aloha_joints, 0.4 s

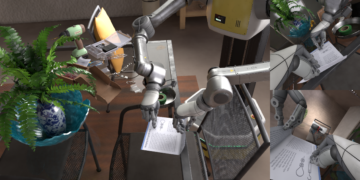R joints 65 26 -65 67 -142 32 -130, 766 74 738, 25 29 -92, 87 34 35, 0, tips 18 45 134, 23 54 136, 7 48 68, -11 46 60. L joints 68 57 -73 91 90 -44 -8, 725 214 791, 0 0 -100, -59 80 0, 2, tips 17 -41 134, 25 -58 136, 6 -59 136, -12 -60 131. Torso joints 592. Camera 1313 649 1554, -50 -61 -61, -73 67 -8
[1.194, 0.994, -1.268, 1.589, 1.571, -0.767, -0.144, 0.02, 0.017, -0.041, 0.134, 0.025, -0.058, 0.136, 0.006, -0.059, 0.136, -0.012, -0.060, 0.131, 1.138, 0.459, -1.136, 1.173, -2.480, 0.558, -2.264, 0.00, 0.018, 0.045, 0.134, 0.023, 0.054, 0.136, 0.007, 0.048, 0.068, -0.011, 0.046, 0.060, 0.592]

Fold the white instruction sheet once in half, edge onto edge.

[1.241, 0.951, -1.289, 1.544, 1.571, -0.840, -0.125, 0.00, 0.018, -0.048, 0.135, 0.025, -0.051, 0.135, 0.006, -0.050, 0.136, -0.012, -0.052, 0.131, 1.136, 0.458, -1.138, 1.171, -2.479, 0.556, -2.265, 0.00, 0.019, 0.058, 0.129, 0.021, 0.038, 0.128, 0.007, 0.048, 0.068, -0.011, 0.046, 0.060, 0.592]
